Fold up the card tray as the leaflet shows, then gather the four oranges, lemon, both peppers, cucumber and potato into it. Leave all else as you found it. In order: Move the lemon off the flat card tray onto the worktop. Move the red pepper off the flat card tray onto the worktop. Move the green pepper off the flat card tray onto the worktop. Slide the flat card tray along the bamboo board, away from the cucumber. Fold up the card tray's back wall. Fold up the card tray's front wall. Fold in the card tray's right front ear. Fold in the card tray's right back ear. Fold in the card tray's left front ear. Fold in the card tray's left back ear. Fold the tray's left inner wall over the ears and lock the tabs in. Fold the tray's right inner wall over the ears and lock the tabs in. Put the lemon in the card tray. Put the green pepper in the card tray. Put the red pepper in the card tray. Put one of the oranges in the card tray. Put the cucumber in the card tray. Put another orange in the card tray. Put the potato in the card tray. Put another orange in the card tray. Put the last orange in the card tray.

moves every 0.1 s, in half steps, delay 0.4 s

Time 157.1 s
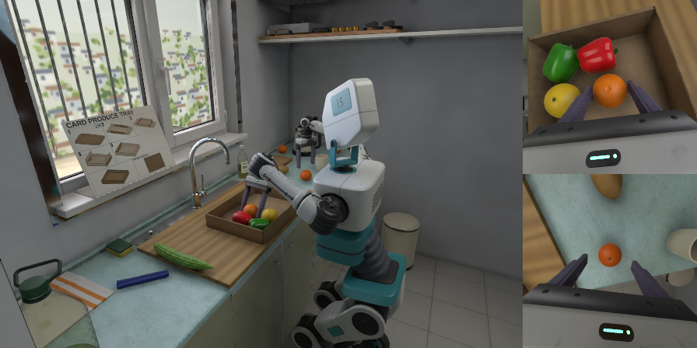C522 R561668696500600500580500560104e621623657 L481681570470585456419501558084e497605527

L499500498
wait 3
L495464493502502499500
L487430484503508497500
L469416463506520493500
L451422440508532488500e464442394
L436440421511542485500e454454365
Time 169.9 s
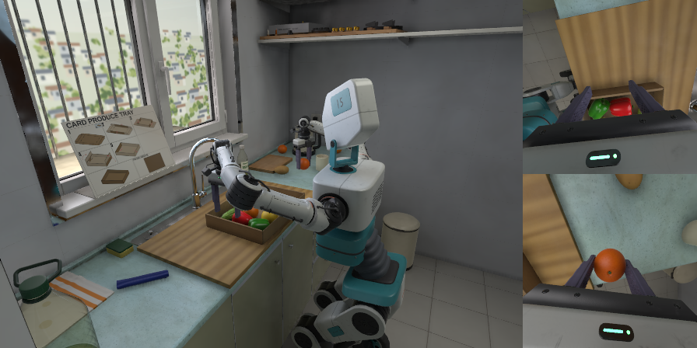C522 R555664679500600501580500559068e622622657 L462652522500600500414500552089e485596451

R454492381e448474496
R454498381e438474492
R454504381e433478489
R454512381e426476484
R454518381
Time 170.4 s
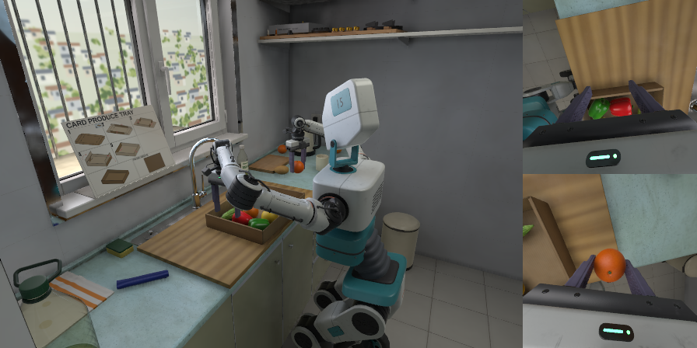C522 R543657647500600501580499559068e612617657 L462652522500600500415500552089e485596451

R455526382
R454532385
R454540387e412492461
R458548390e413496454
R465560406e426510459
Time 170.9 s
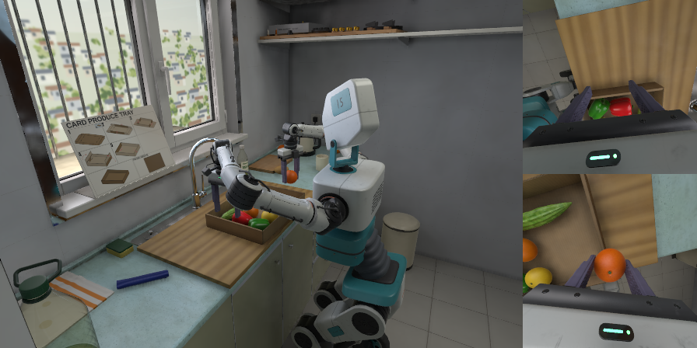C522 R531659615500600501580499559068e592610653 L462652522500600500414500552089e485596451

R470568430e444522471
R483562459e465524484
R492550482498500501514
R497528493
R498510496
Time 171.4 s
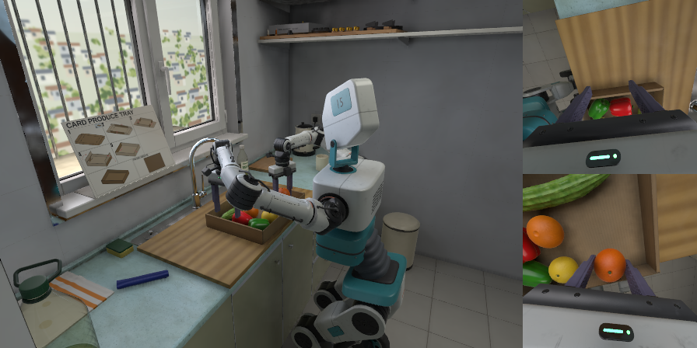C522 R520671586501600501580499560068e569609642 L462652522500600500414500552089e485596451

hold
hold
hold
R500466504499500503500
R503430512500502504500
